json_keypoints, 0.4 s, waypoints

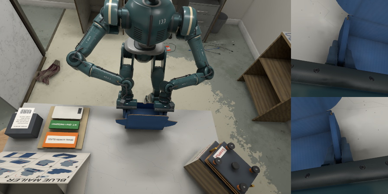R 537 -106 825, 66 0 -75, 0 -100 0, 9. L 540 104 824, 65 0 -76, 0 -100 0, 9. Base. Camera 908 -82 1687, -52 9 -85, 0 99 10
{"right": {"points": [457.5, -105.1, 915.0, 536.7, -90.9, 824.8, 536.7, -120.4, 824.9]}, "left": {"points": [462.2, 103.9, 914.9, 540.5, 89.3, 824.0, 540.5, 118.7, 824.0]}, "base": [0.0, 0.0, 0.000]}

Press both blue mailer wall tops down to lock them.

{"right": {"points": [457.5, -105.5, 894.5, 538.1, -91.8, 805.6, 538.3, -119.5, 805.8]}, "left": {"points": [462.2, 103.9, 892.1, 541.9, 90.2, 802.3, 541.9, 118.1, 802.4]}, "base": [-0.1, -0.1, 0.000]}
